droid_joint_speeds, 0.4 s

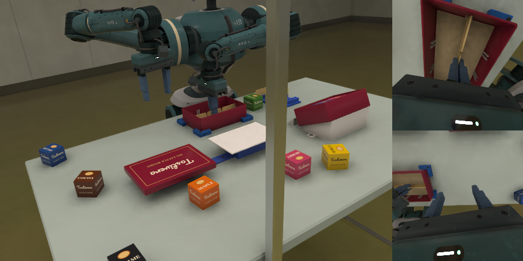R joints 7 110 6 116 114 -93 15, 331 -402 164, 0 0 -100, 20 -98 0, 66. L joints 99 -20 -96 82 100 -82 11, 295 -190 35, 0 0 -100, -100 -1 0, 2. Torso joints 314. Base. Camera 1210 -765 469, -80 44 -42, 51 86 -8

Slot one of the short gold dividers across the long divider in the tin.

[0.00, 0.00, 0.00, 0.00, 0.00, 0.00, 0.00, 0.40, 0.00, 0.00, 0.00, 0.00, 0.00, 0.00, 0.00, 0.88, 0.000, 0.000, 0.000, 0.000]
